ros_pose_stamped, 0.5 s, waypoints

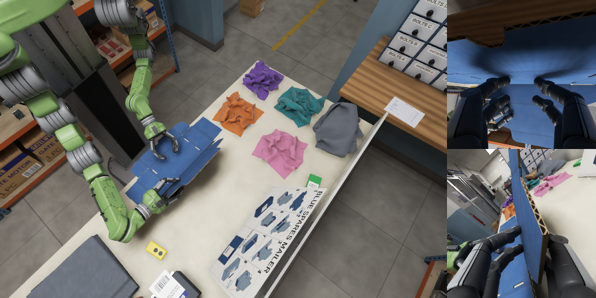R 531 -123 892, 9 96 -25, 80 -22 -55, 0, tips 18 -6 146, 18 9 146, -18 12 148, -18 -3 145. L 394 -29 829, 79 -29 -55, 34 94 -1, 38, tips 18 28 146, 18 -26 145, -18 -28 146, -18 28 146. Base. Camera 880 -276 1806, -27 36 -89, 83 56 -2
right_pose: {position: {x: 0.5312, y: -0.1231, z: 0.8917}, orientation: {x: -0.718, y: -0.333, z: -0.308, w: 0.529}}
right_gripper: {position: 0.0000}
right_thumb: {thumb_x: 0.0185, thumb_y: -0.0056, thumb_z: 0.1456}
right_index: {index_x: 0.0184, index_y: 0.0092, index_z: 0.1460}
right_middle: {middle_x: -0.0184, middle_y: 0.0117, middle_z: 0.1481}
right_ring: {ring_x: -0.0184, ring_y: -0.0033, ring_z: 0.1454}
left_pose: {position: {x: 0.3940, y: -0.0293, z: 0.8293}, orientation: {x: 0.148, y: 0.867, z: -0.086, w: 0.469}}
left_gripper: {position: 0.0383}
left_thumb: {thumb_x: 0.0177, thumb_y: 0.0278, thumb_z: 0.1459}
left_index: {index_x: 0.0184, index_y: -0.0265, index_z: 0.1453}
left_middle: {middle_x: -0.0184, middle_y: -0.0277, middle_z: 0.1463}
left_ring: {ring_x: -0.0184, ring_y: 0.0280, ring_z: 0.1463}
base: {forward: 0.0000, left: 0.0000, turn_left: 0.000}

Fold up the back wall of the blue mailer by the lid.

right_pose: {position: {x: 0.5293, y: -0.1506, z: 0.8913}, orientation: {x: -0.720, y: -0.335, z: -0.304, w: 0.526}}
right_gripper: {position: 0.0192}
right_thumb: {thumb_x: 0.0183, thumb_y: -0.0179, thumb_z: 0.1458}
right_index: {index_x: 0.0184, index_y: 0.0200, index_z: 0.1462}
right_middle: {middle_x: -0.0184, middle_y: 0.0209, middle_z: 0.1463}
right_ring: {ring_x: -0.0184, ring_y: -0.0172, ring_z: 0.1459}
left_pose: {position: {x: 0.3934, y: -0.0265, z: 0.8306}, orientation: {x: 0.153, y: 0.870, z: -0.080, w: 0.462}}
left_gripper: {position: 0.0398}
left_thumb: {thumb_x: 0.0187, thumb_y: 0.0284, thumb_z: 0.1462}
left_index: {index_x: 0.0184, index_y: -0.0277, index_z: 0.1462}
left_middle: {middle_x: -0.0184, middle_y: -0.0273, middle_z: 0.1463}
left_ring: {ring_x: -0.0184, ring_y: 0.0274, ring_z: 0.1462}
base: {forward: 0.0001, left: 0.0000, turn_left: 0.000}
